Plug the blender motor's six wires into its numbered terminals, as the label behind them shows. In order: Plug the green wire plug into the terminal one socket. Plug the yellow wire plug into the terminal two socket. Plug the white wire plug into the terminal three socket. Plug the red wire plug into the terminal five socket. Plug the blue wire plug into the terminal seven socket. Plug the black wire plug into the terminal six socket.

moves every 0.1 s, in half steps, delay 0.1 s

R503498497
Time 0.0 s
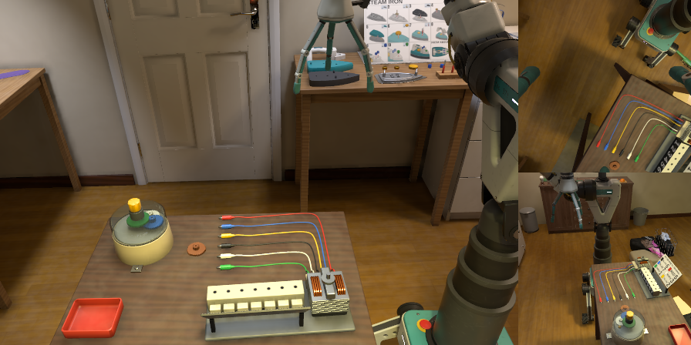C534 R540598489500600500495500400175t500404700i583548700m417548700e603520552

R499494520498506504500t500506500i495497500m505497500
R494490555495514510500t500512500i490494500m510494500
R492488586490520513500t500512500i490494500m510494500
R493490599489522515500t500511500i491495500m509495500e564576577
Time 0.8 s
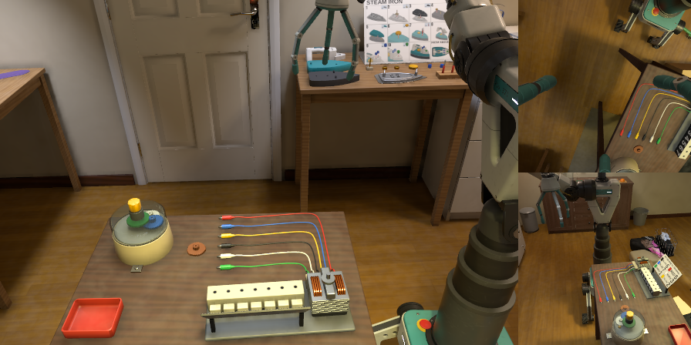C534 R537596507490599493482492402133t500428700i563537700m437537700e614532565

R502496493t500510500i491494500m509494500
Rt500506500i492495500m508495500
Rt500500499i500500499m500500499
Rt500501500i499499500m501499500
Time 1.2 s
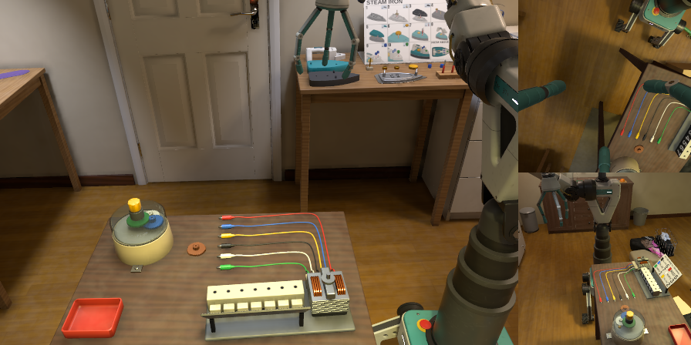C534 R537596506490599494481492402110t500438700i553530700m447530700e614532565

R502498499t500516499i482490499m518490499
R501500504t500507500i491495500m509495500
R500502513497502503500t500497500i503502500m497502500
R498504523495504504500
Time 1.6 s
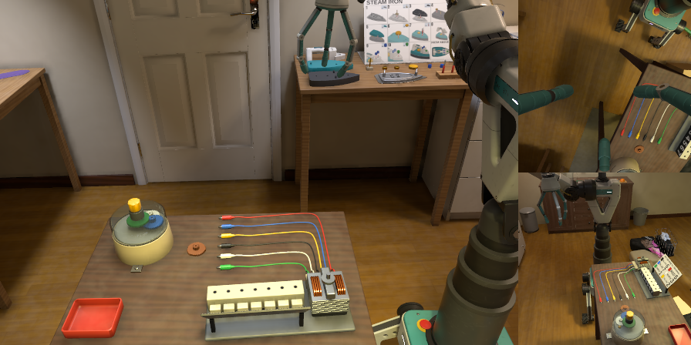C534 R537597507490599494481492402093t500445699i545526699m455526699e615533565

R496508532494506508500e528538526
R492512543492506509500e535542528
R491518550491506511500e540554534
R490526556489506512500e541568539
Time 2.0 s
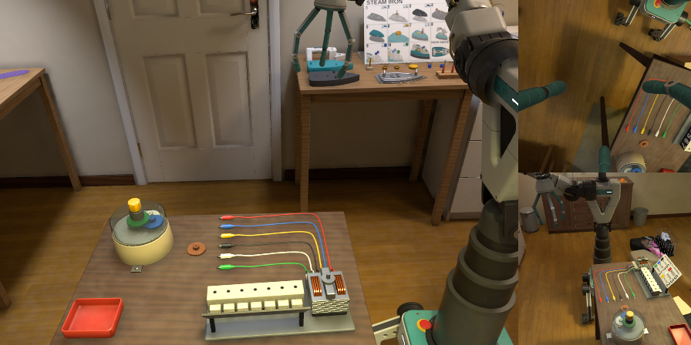C534 R535599514485598489479486403108t500440699i552530700m448530700e620539570

R489536557486506512500e541582541
R486544554485504513500e537596542
R481554548483502514500e532606541
R477564538482500516500e523622539
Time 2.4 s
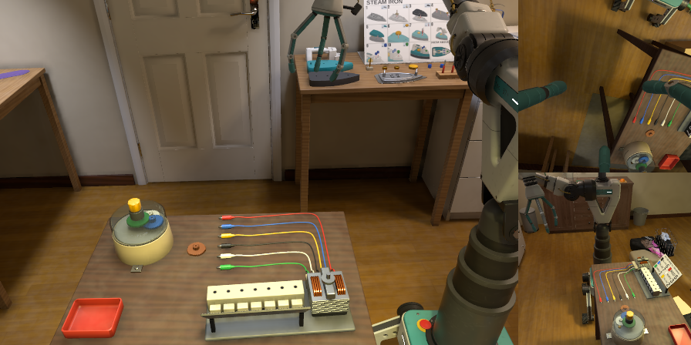C534 R532606523477595480477475406108t500440699i552530700m448530700e626554577

R470574523482496516500e514630535
R463582506482492516500e498636528
R453588482483486517500
R447588456483482517500
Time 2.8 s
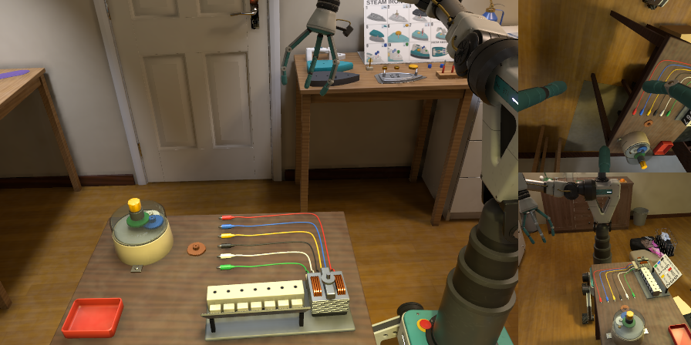C534 R527618526471591470483464408108t500440699i552530700m448530700e628569581

R445580433485480516500e443642501
R448562415485480510500e427624492
R452544404488482505500e420590484
R457530392491482502500e410572478
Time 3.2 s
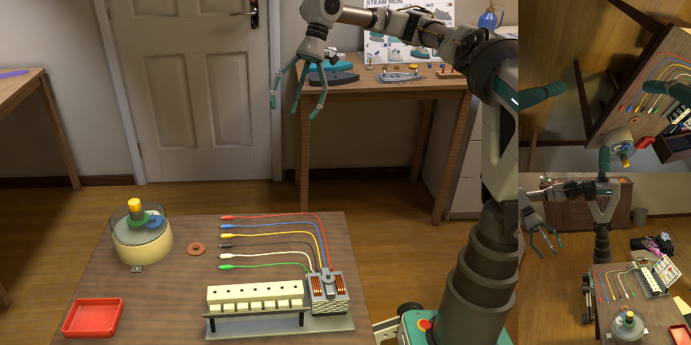C534 R518631515468585458496454411108t500440699i552530700m448530700e619594582

R459524382494480502500e400560470
R463516374497476503500e396548465
R466508368501474504500e391534459
R470502367505472506500e390518455
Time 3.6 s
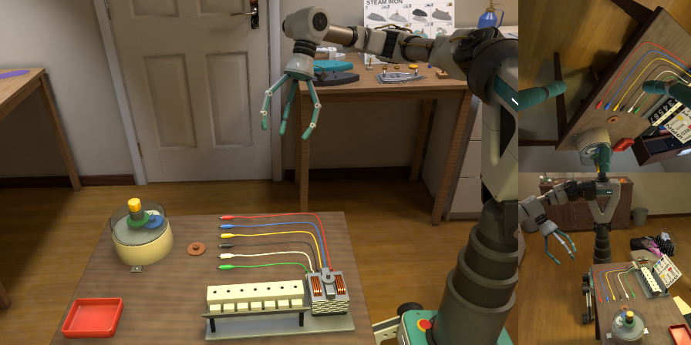C534 R510636492474583451510451413108t500440699i552530700m448530700e596607575

R476496368508472506500e389504450
R481492374514472507500e391492446
R486488380515472508500e396482444
R489488389516474510500e405472445
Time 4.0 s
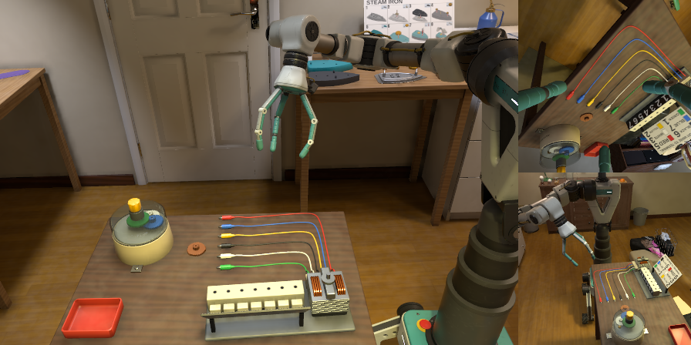C534 R507635472479585452524457413108t500440699i552530700m448530700e581608568

R494488397519476510500e415464447
R497488410519478510500e423460447
R500486421519480510500e434458451
R501488433519484510500e445458458
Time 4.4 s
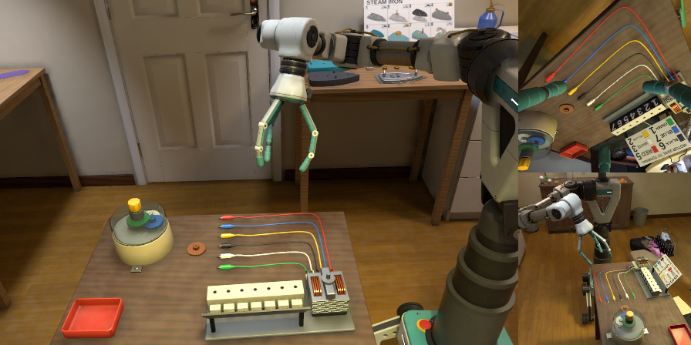C534 R505634456480589458539468413108t500440699i552530700m448530700e565602557

R501490443516486510500e455460460
R501492455516488510500e464466468
R501494465512490508500e475472477
R502494475510492505500e482478482
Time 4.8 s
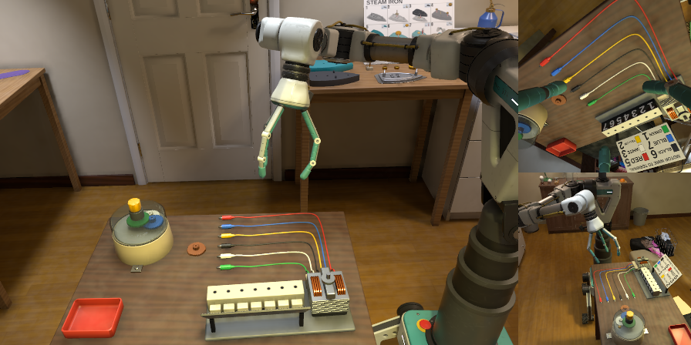C534 R505633447478591466547479414108t500440699i552530700m448530700e555595549

R501496483505496503500
hold
R503498495501500502500
hold
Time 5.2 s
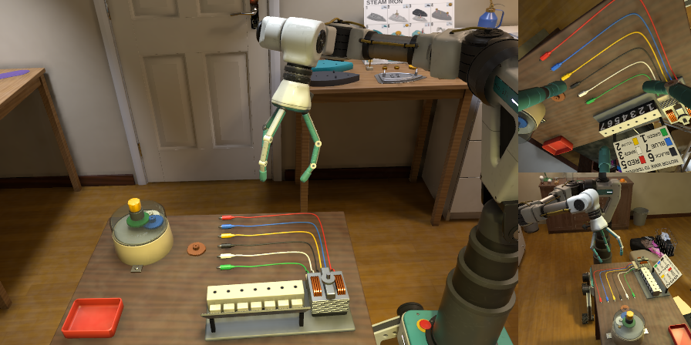C534 R505633445477592468550483415108t500440699i552530700m448530700e552592546

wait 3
R502496496
R503496495
hold
hold
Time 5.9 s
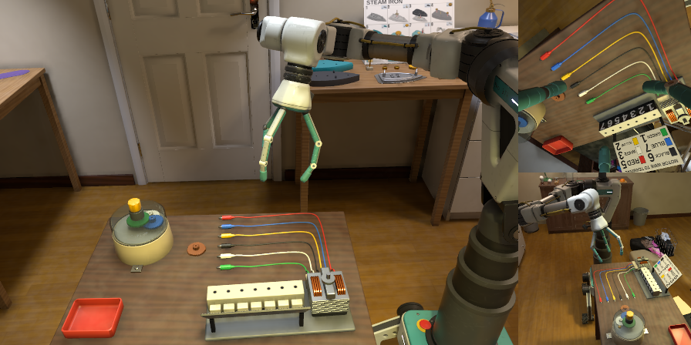C534 R505632444477592468550483415108t500440699i552530700m448530700e552591546

hold
R498504489501498502500t500504500i497498500m503498500
R492514478503496503500t500510500i492495500m508495500
R480532459509490508500t500512500i490494500m510494500
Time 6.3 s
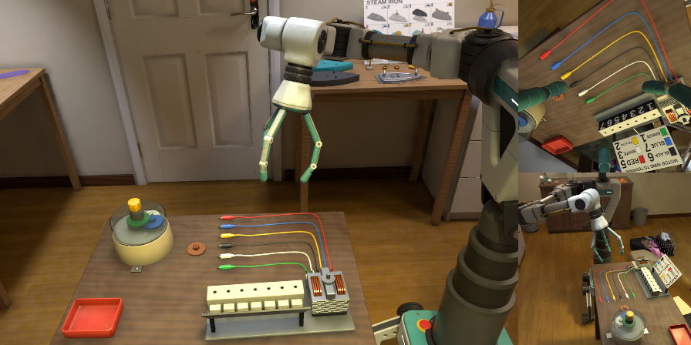C534 R505633444477592469550484415104t500442699i551529700m449529700e552591546

R472548443519480516500t500512500i490494500m510494500
R467558431531466526500t500512500i489494500m511494500
R467562428540456534500t500512500i489494500m511494500
R468562432547450539500t500512500i489494500m511494500
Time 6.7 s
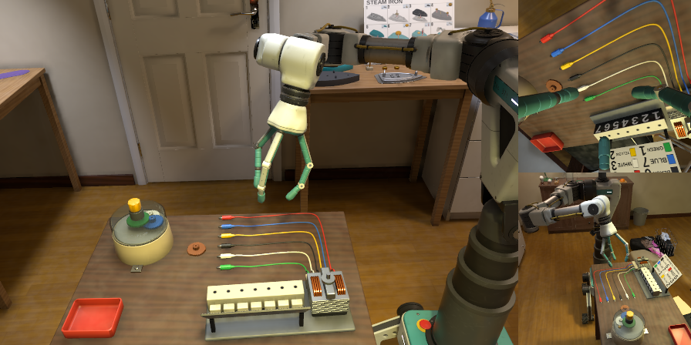C534 R499643434470593478565503424068t500460700i536520700m464520700e544592533

R471562438549448542500t500512500i489494500m511494500
R473562444549446542500t500512500i489494500m511494500
R475558450548446543500t500512500i489494500m511494500
R479556457546448542500t500504499i495497499m505497499e476486436
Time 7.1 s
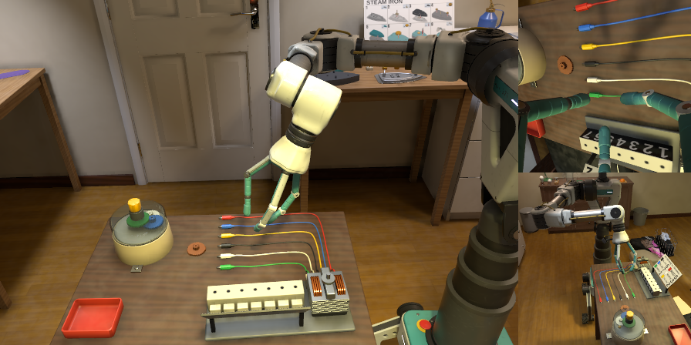C534 R492653425452587492580539454037t500476700i522513700m478513700e537590519

R480554464545450540500t500516495i480488493m520488493e481486445
R482550470543454537500t500502500i497498500m503498500
R483548477537460531500t500510497i487493496m513493496
R484548482529468525500t500494503i507504504m493504504
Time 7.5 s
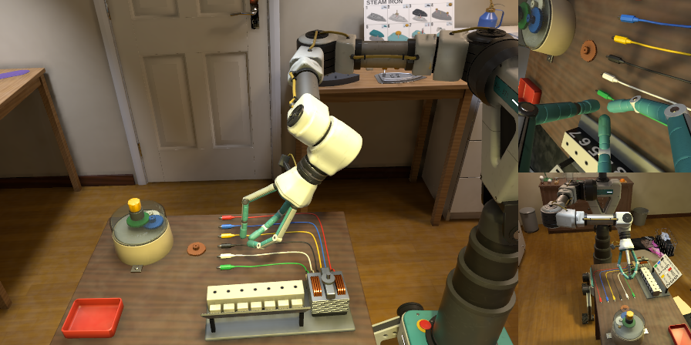C534 R488662420435576497576564490015t500484698i511507697m489507697e534588509

R483548486520478517500
R485540492511488509500
R489530494504494505500
hold
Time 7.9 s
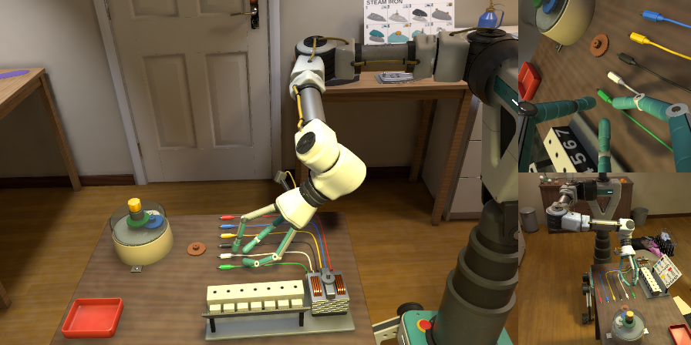C534 R485668418430571497571570503025t500481700i516509700m484509700e533590506

hold
R502500499
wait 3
R483514499
R466528500503500500500
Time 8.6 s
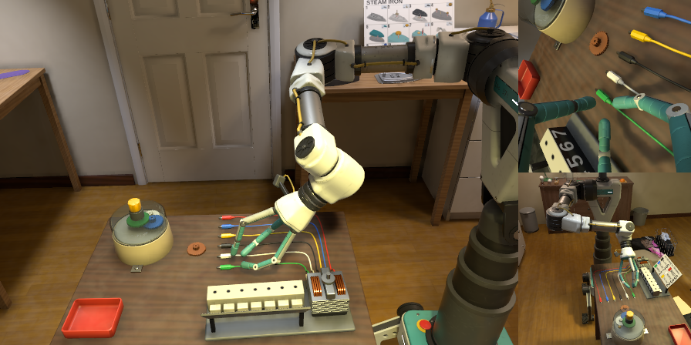C534 R484670418430571496571571503025t500481700i516509700m484509700e533591506

R463542500
R475542498e499520493
R490528498
hold
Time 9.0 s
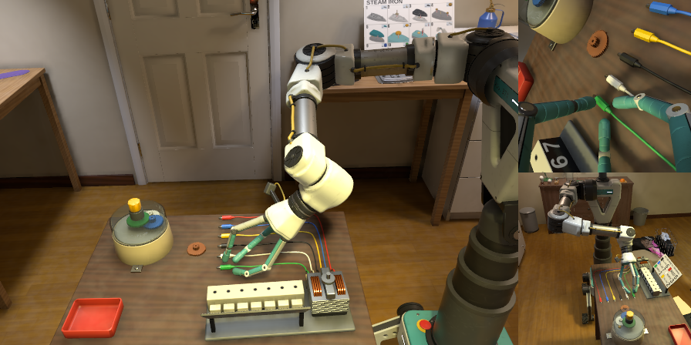C534 R479676418430571497571570504024t500481700i516508700m484508699e533595504

Ri501504501m498504501
R499508498i501506501m497506501
Ri502507501m497507502
Rt500487500i487497499m514495498
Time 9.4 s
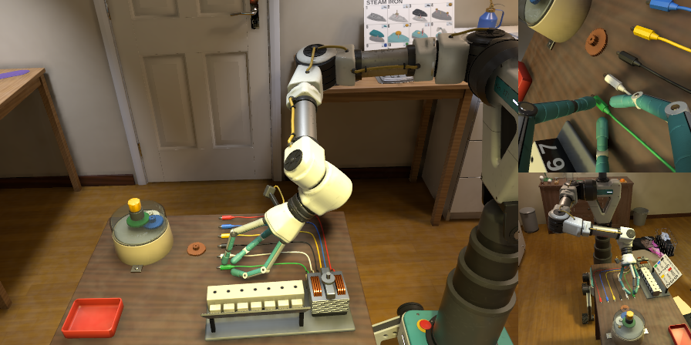C534 R478677418429571497570571504022t500481700i516505698m485505698e533595504

Rt500485500i480492492m520492492
Rt500485501i482493493m517494493
Rt500484500i491501497m510499496
Rt500487500m510500497
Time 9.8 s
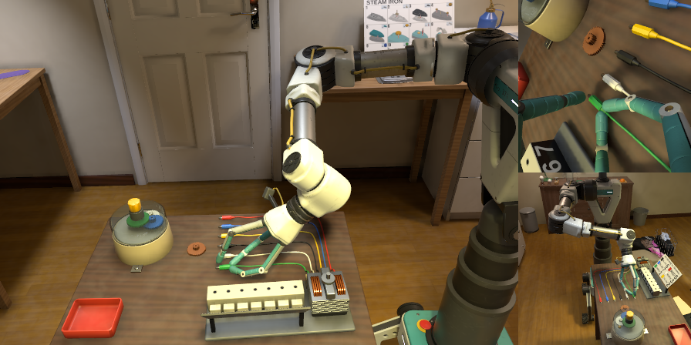C534 R478678418430571497571570504021t500464700i507499695m493500695e533595504

Ri492503498
Ri492503498
Rm510498496
hold
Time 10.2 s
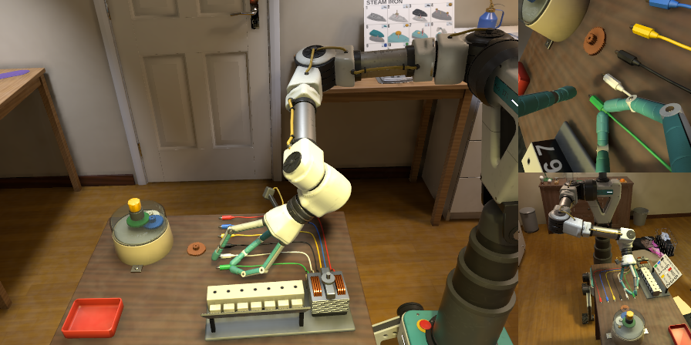C534 R478678418429571497571571504028t500453700i508501696m494501695e533595504

Ri493503498
hold
hold
R502490499
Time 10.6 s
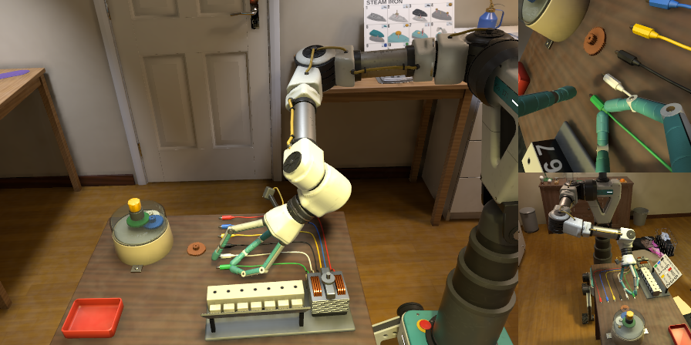C534 R478678418429571497571571504028t500453700i508502696m494501695e533595504

R503476497
R507452496499502498500
R512430492496504495500
R519416489484516485500
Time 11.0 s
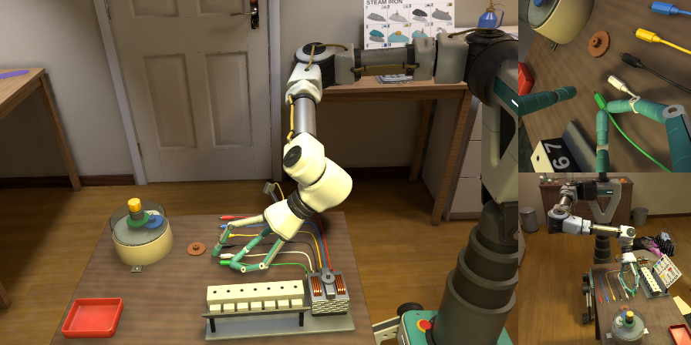C534 R479673418430571497571570503028t500453700i509506697m496500694e533594504

R525414483472528471500e502472514
R527422482463540460500
R527434482458544454500
R528446484457546453500
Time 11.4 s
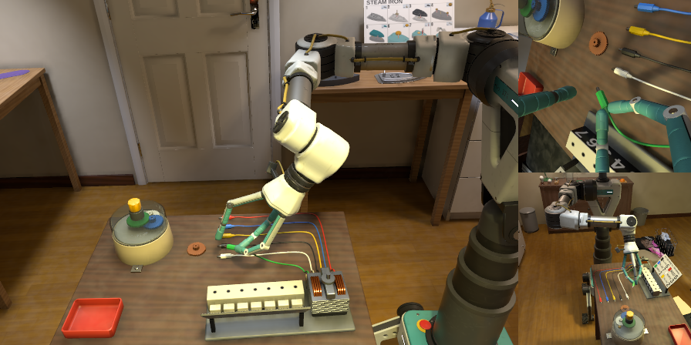C534 R483660415442581496580556480028t500453700i508507697m496499694e533589506

R528452484455546451500
R531456484455546451500
R534460481455546451500
R535466483457546453500
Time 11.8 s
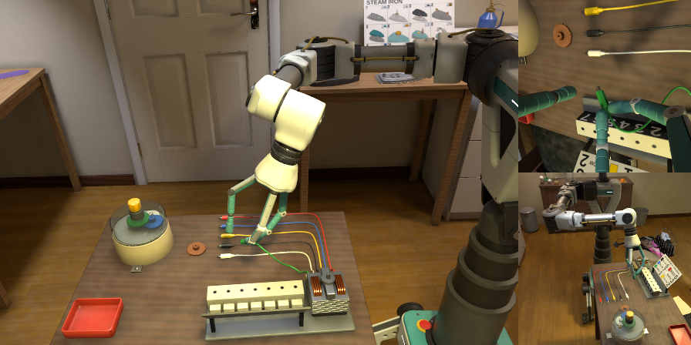C534 R491652412468593483581518444028t500453700i508507697m496498694e534593510

R537472482457546453500
R535478483455548454500
R535484483454548453500
R535488483454546453500
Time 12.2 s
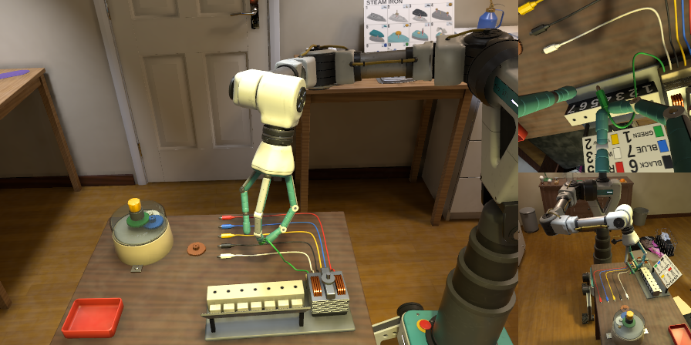C534 R498648408487593465561480424028t500453700i508507697m496498694e536601514

R535494483457544453500
R533498483459542456500
R529502485462540459500i491497497m509500497
R527506485466536463500i489495496m511498496
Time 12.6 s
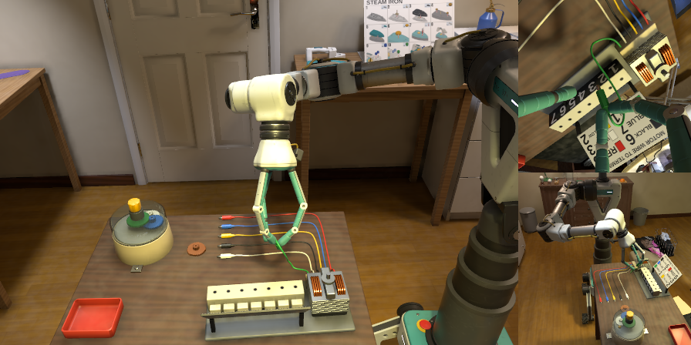C534 R504647404500583445531447421028t500453700i508507697m497498694e541612521

R525510486470532468500i487494495
R527518482475526474500i486493494m508501497
R527524479479520479500i489494494m506501497
R523532478485512486500i491495495
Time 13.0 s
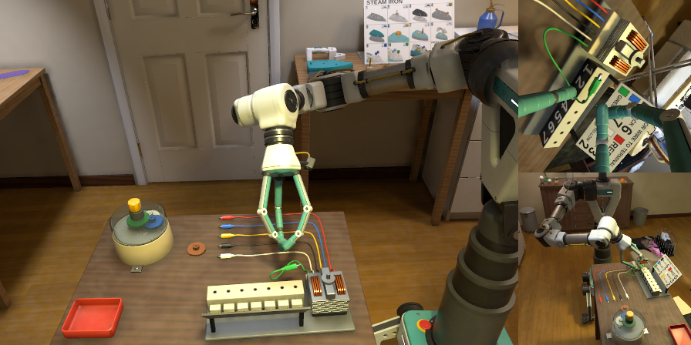C534 R508649401503574433509433426027t500453700i500506694m504494690e546620524

R519534479
R510528484499502498500
R506520489
hold
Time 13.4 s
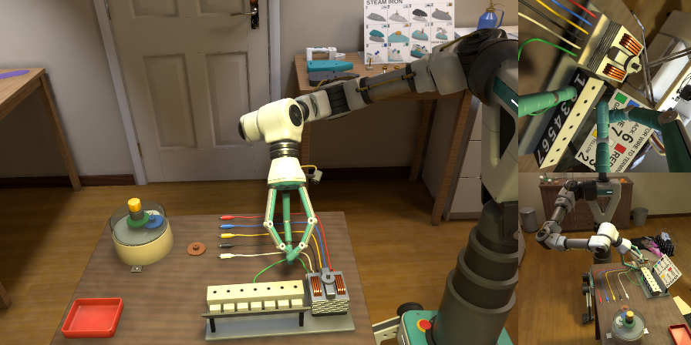C534 R511654398503571429503429429031t500453700i494504692m508492688e549626525

R503504497
hold
hold
hold
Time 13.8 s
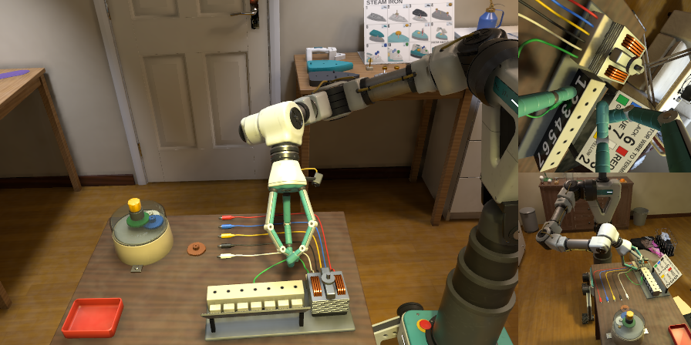C534 R511655398503571430503430429031t500453700i494504692m508492688e549627524

hold
hold
hold
hold
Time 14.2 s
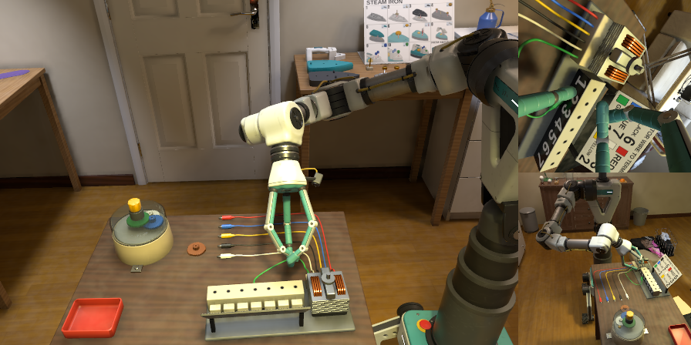C534 R511655398503571430503430429031t500453700i494504692m508492688e549627524

hold
hold
hold
hold
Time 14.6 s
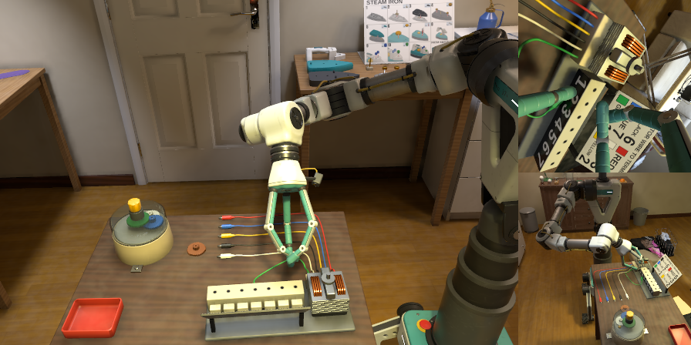C534 R511655398503571430503430429031t500453700i494504692m508492688e549627524

R500496506511500501500t500505500i523506508m474518512
R497496515525500502500t500510500
R493494519547500502500t500512499
R490500519562498502500t500513499
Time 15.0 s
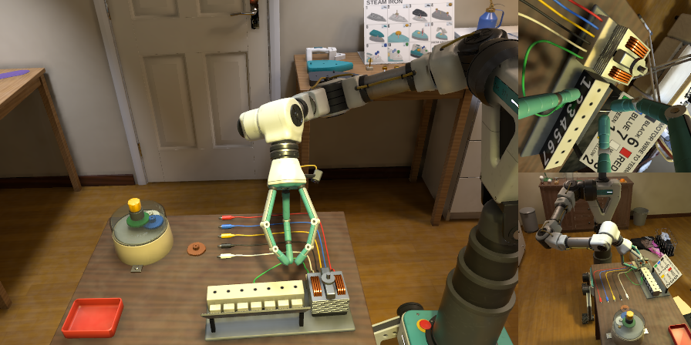C534 R510655400503576436503436424036t500460700i514509699m486508699e547624524

R483504514571500502500t500512500
R479514513574500503500t500511500
R474520509574500503500t500501500i497498499m504498499
R471524509566500504500t500511497i483490494m517490494
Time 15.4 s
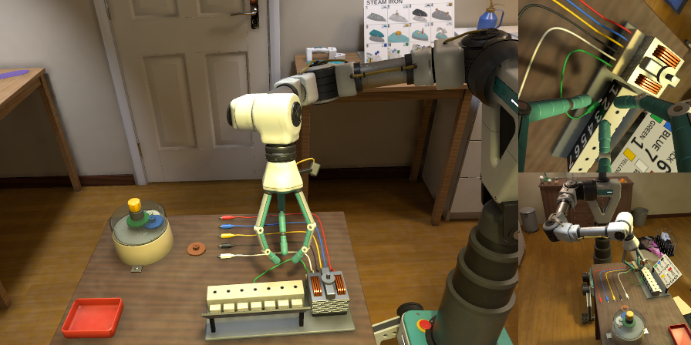C534 R507659406502597476505476403030t500475699i517510699m483510699e535604505

R471526506551500504500t500504500i501500500m499500500
R475524508532500504500t500510498i493496497m507496497
R484516506517500501500t500498502i511506503m490506503
Rm494504502
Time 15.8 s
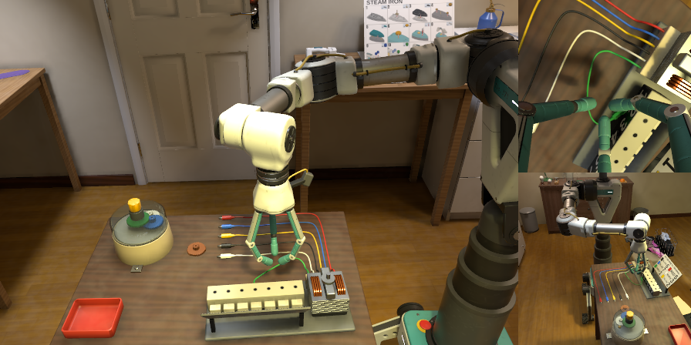C534 R502663409500600500505500400014t500483698i510506697m490506697e532598493

hold
hold
hold
R502510499498500501500t500505500i496498500m504498500
R502522499
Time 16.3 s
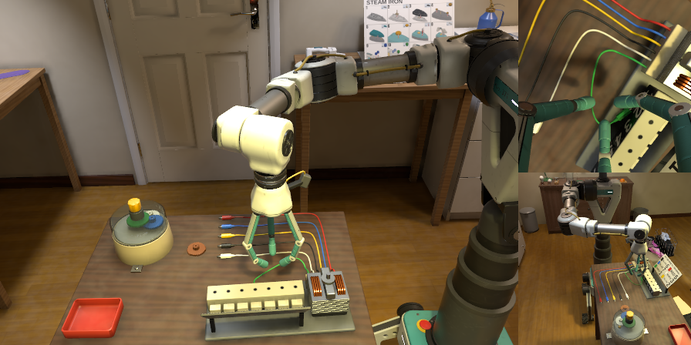C534 R501664409500600500505500400028t500479700i518510699m483510699e532598492

R500538500t500505500m504497500
R500546500t500505500i496498500m504497500
R499548498t500505500m504498500
R499544498t500505500i496498500m504498500
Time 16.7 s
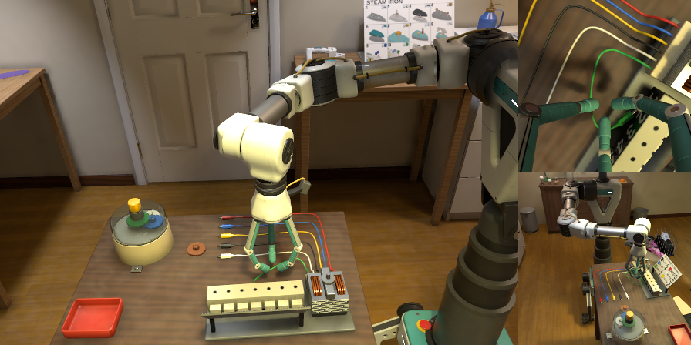C534 R501669409500600500505500400017t500486700i513508699m487507699e532600493

R496536498t500504500i496498500m504498500
R493528498
R485516497t500503499i497498499m503498499
R476506500t500507497i492495497m508495497
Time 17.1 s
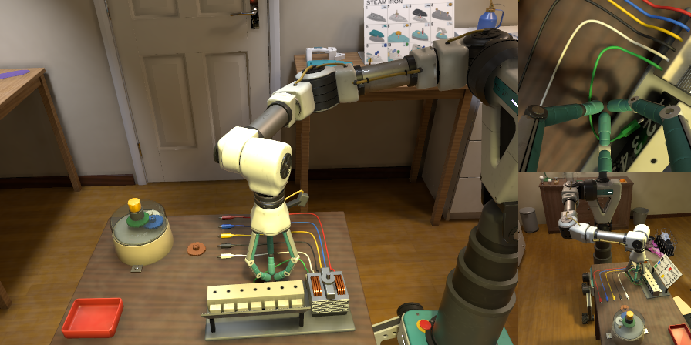C534 R500676409500600500505500400005t500492700i509505699m492505699e533604492

R466502500t500499500i499499500m500500501
R456498501t500498501m499501501
R449498502i501501501m498501501
R443498504
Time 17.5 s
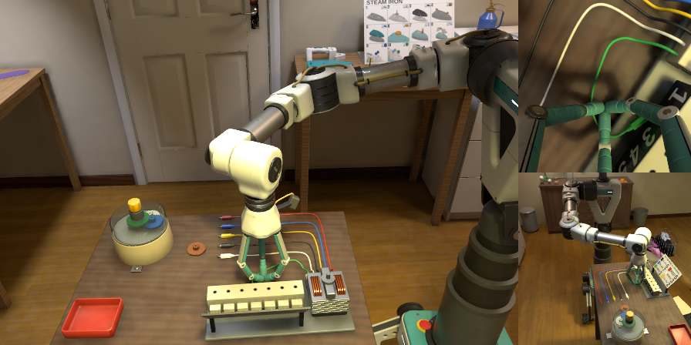C534 R495677409500600500505500400002t500492699i507504699m494503699e533604490

R441500506
R440500507
R443498507m498501500
R447498506t500499500
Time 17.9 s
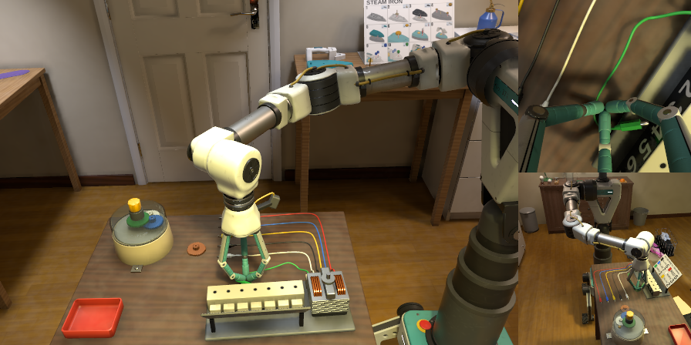C534 R485677410500600500505500400003t500492699i507504699m494504699e532602486

R456498504
R466498503m500500501
R480498501
hold
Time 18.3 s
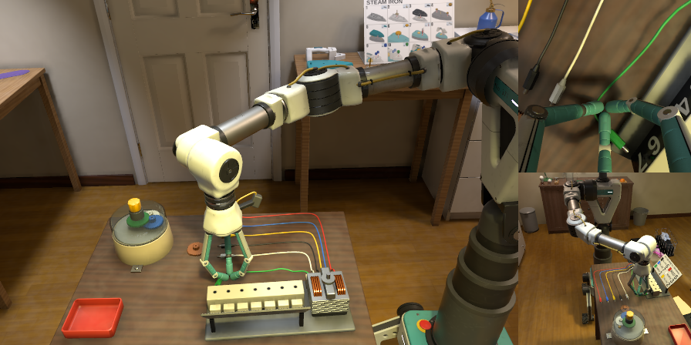C534 R476677411501600500505500400003t500492699i507504699m493504699e532601480

Rm499500500
hold
hold
hold
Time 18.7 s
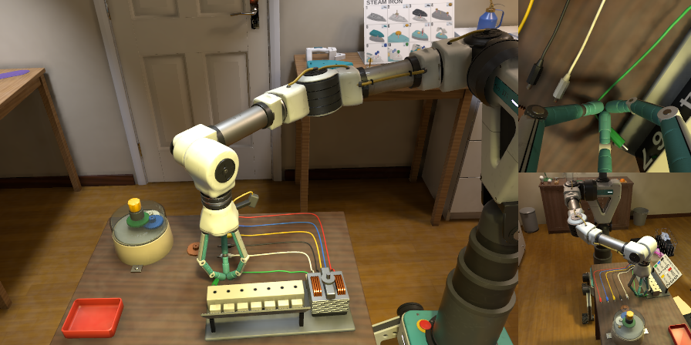C534 R475677411500600500505500400003t500492699i507504699m493504699e532601481

Rt500499501
hold
hold
hold
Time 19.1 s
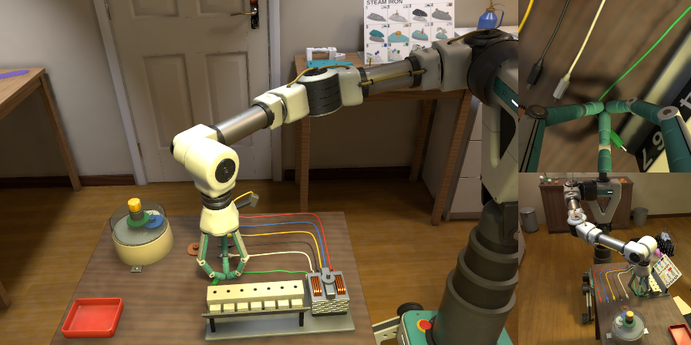C534 R475677411500600500505500400003t500492700i507504699m493504699e532601481

R494502500
R489502499500500503500
R480502499501500504500
R475502498500500506500
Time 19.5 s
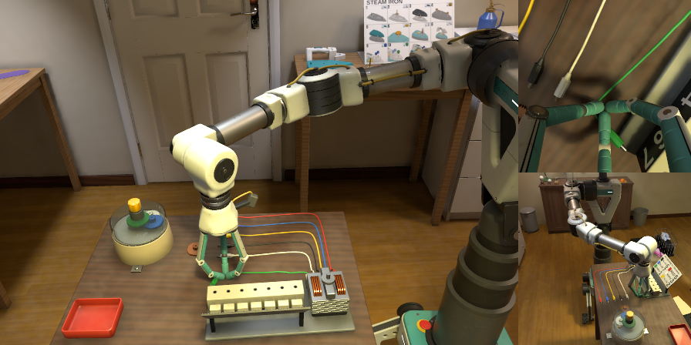C534 R474677412500600500505500400003t500492700i507504699m493504699e532601480

R469502498501500507500
R466502497499500508500
R462502499501500510500t500496501
R462502499501500510500
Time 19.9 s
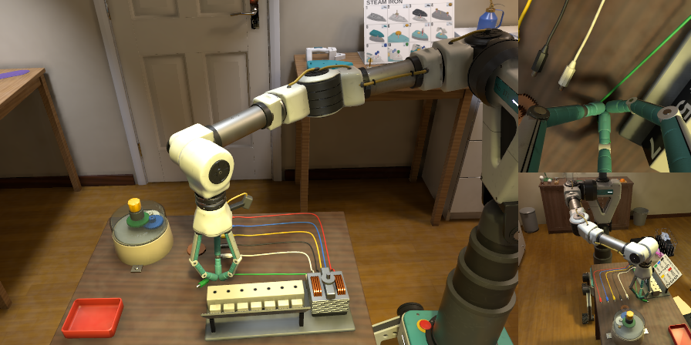C534 R469677411496600500505500400002t500494699i507504699m493504699e532600477

R468502496501500510500t500496501i500500501
R470502496499500508500
R472502495499500508500
R473502497
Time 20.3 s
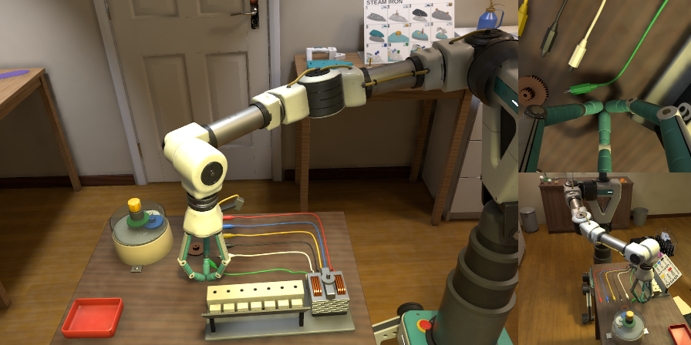C534 R463677411491600499504500400004t500490700i507503699m493504699e532599474

R478500495500500506500
R484498493501500504500t500500501
R491490492500500506500t500501500i501501501
R496478493501500507500
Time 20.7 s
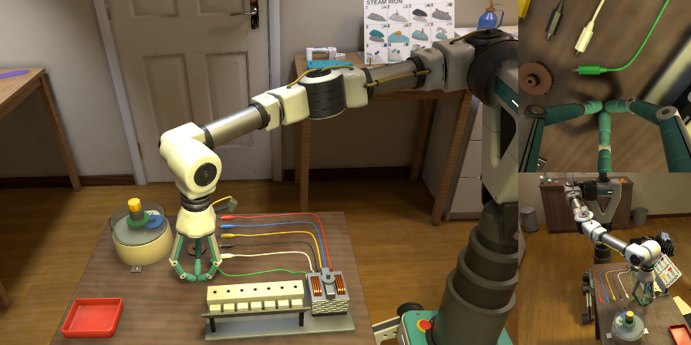C534 R459677410489599499504500400005t500490700i507503700m493504699e533598471

R503466495t500501499i500501500
R507456496501500507500t500501499i500500499
R510456499500500506500
R511458501500500506500
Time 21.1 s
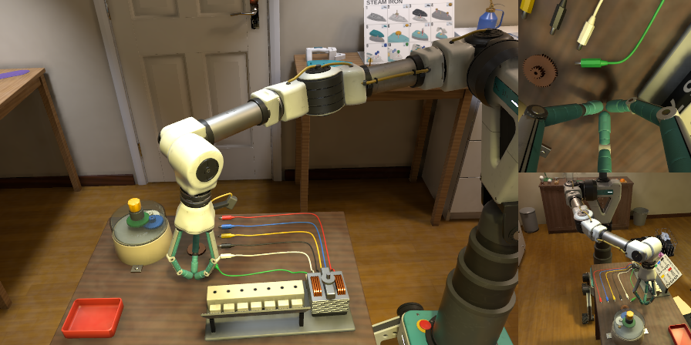C534 R458672409485599499504500400004t500491700i507504700m493504699e532596473

R510468502
R507476499
hold
hold
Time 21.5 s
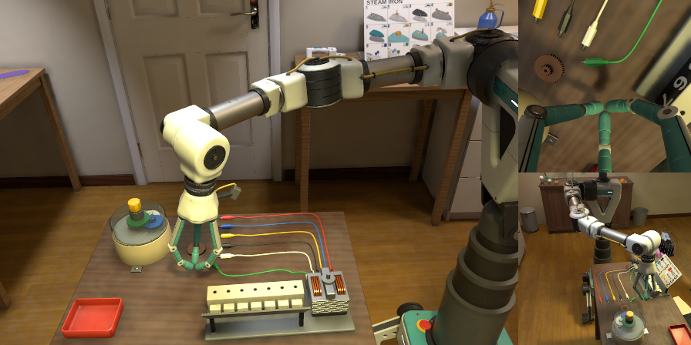C534 R459667410483598499504500400004t500492699i507504699m493504699e532593477

hold
hold
R509500508500506500500t500494500i505503500m495503500
R516502518499514498500t500489500i509506500m490506500
